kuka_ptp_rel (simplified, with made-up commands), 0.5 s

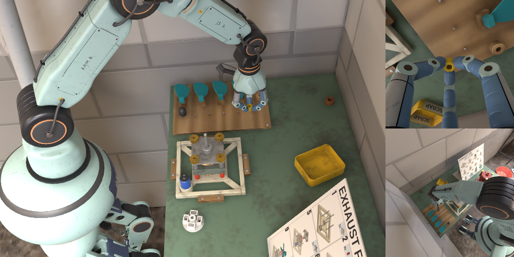R joints -6 33 98 -1 41 -9, 505 58 64, 1 0 -100, 96 27 1, 12, tips 0 -15 146, 12 7 146, -12 7 146. Torso joints 275. Base. Camera 215 -779 1035, 8 64 -77, 96 -25 -10

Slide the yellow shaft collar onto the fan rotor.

PTP_REL {A1 6.20, A2 -15.57, A3 14.04, A4 1.42, A5 1.77, A6 -6.68}
GRIP(0.0)
SET_thumb({thumb_x 0.0, thumb_y 3.6, thumb_z -2.1})
SET_index({index_x -4.8, index_y -2.4, index_z -3.6})
SET_middle({middle_x 3.9, middle_y -2.8, middle_z -3.0})
